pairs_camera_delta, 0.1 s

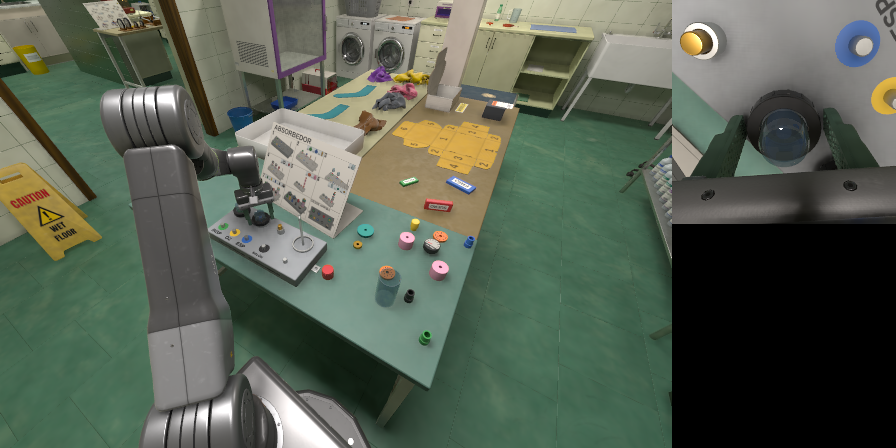R -256 -20 912, 0 71 71, -92 28 -27, 65. Base. Head -52 45. Camera 696, 0 -71 -71

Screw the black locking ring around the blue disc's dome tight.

position x=+0 y=+1 z=+1 rotation rx=-0.1 ry=+0.1 rz=+0.1 grip=+3 | base forward=+0 left=+0 turn_left=+0.0
